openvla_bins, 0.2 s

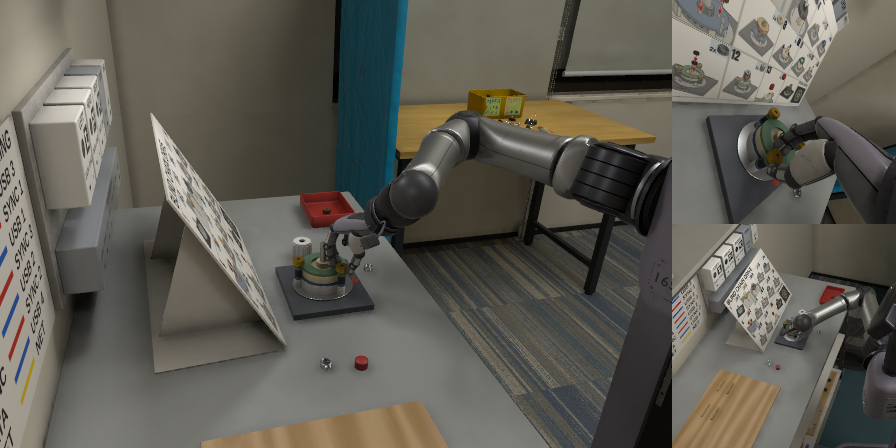R 11 69 947, -14 86 50, -71 -43 55, 19, tips 9 25 104, 20 56 106, 5 56 105, -8 34 53. Base. Camera 546, 4 -90 -43

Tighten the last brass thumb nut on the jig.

128 128 127 127 128 127 109 129 126 128 128 129 128 128 129 128 128 128 128 128 128 128
